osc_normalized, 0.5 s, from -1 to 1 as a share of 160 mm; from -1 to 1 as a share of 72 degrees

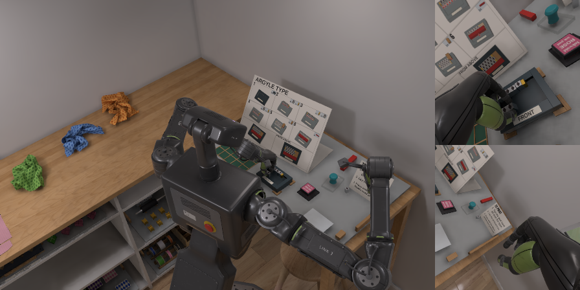R 337 -404 317, 0 0 -100, 97 25 0, 6, tips 15 32 125, 15 62 126, 6 44 74, -10 40 66, -21 39 59. L 432 51 55, -1 -1 -100, -97 23 1, 5, tips 15 -32 124, 16 -59 126, 7 -45 64, -10 -42 58, -21 -41 52. Base. Camera -663 -673 1438, 55 50 -67, 59 -80 -11

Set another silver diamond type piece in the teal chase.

[0.050, 0.040, -0.025, 0.001, 0.001, -0.066, 0.76, 0.001, -0.023, -0.006, 0.002, 0.025, -0.006, 0.000, 0.000, 0.000, 0.000, 0.000, 0.000, 0.000, 0.000, 0.000, -0.010, 0.034, 0.095, 0.000, 0.000, 0.000, 0.83, 0.000, 0.008, 0.000, 0.000, 0.000, 0.000, 0.000, 0.000, 0.000, 0.000, 0.000, 0.000, 0.000, 0.000, 0.000, 0.000, 0.000, 0.000]
